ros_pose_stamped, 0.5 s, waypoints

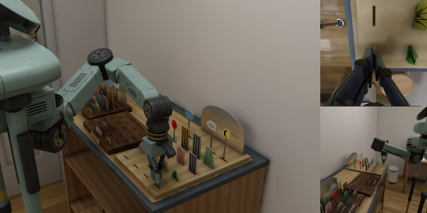R 488 -224 69, 0 0 -100, 99 -16 0, 3. Base. Camera -196 -957 784, 62 66 -42, 73 -68 1
pose: {position: {x: 0.4881, y: -0.2241, z: 0.0688}, orientation: {x: 0.762, y: 0.647, z: -0.002, w: 0.000}}
gripper: {position: 0.0027}
base: {forward: 0.0000, left: 0.0000, turn_left: 0.000}

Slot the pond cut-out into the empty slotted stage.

pose: {position: {x: 0.4909, y: -0.2139, z: 0.0760}, orientation: {x: 0.762, y: 0.647, z: -0.003, w: 0.001}}
gripper: {position: 0.0000}
base: {forward: 0.0001, left: 0.0000, turn_left: 0.000}
